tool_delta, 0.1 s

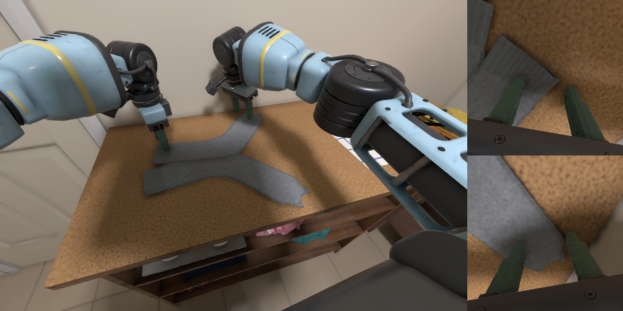R 33 314 531, 19 97 15, -68 2 73, 50. L -205 320 383, 0 100 -1, -55 1 84, 50. Base. Head -19 45. Camera 1192, 0 70 71, 100 0 0

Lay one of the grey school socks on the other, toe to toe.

R502501515501500500500 L500500510501500500500 B500500500 E501500
